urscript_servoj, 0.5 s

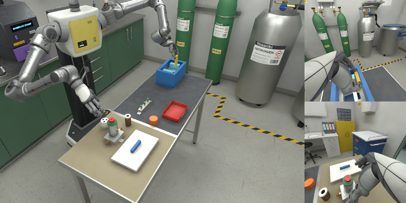R joints 17 53 -2 117 -136 74 -110, 602 -299 230, 26 46 -85, 87 -50 0, 104, tips 9 -10 133, 25 112 135, 7 113 135, -11 113 131. L joints 88 85 -106 114 -128 84 -12, 547 501 223, 49 10 -86, 21 -98 0, 19, tips 14 -24 134, 17 -71 135, 7 -49 67, -11 -46 60. Torso joints 753. Base. Camera 1391 -816 937, -51 62 -60, 77 64 0
servoj([0.2939, 0.9284, -0.0424, 2.0344, -2.3755, 1.2982, -1.9261]) # right
rq_move(0) # right
set_thumb([0.009, -0.010, 0.133]) # right
set_index([0.025, 0.112, 0.135]) # right
set_middle([0.007, 0.113, 0.135]) # right
set_ring([-0.011, 0.113, 0.131]) # right
servoj([1.5310, 1.4869, -1.8524, 1.9946, -2.2408, 1.4643, -0.2010]) # left
rq_move(208) # left
set_thumb([0.014, -0.024, 0.134]) # left
set_index([0.017, -0.071, 0.135]) # left
set_middle([0.007, -0.049, 0.067]) # left
set_ring([-0.011, -0.046, 0.060]) # left
set_torso([0.753])
set_base([0.000, 0.000, 0.0000])

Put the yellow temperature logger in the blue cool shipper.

servoj([1.4797, 1.4320, -1.8577, 1.9629, -2.2589, 1.4693, -0.1407]) # left
rq_move(245) # left
set_thumb([0.016, -0.045, 0.129]) # left
set_index([0.020, -0.052, 0.129]) # left
set_middle([0.007, -0.049, 0.068]) # left
set_base([0.000, 0.000, -0.0002])
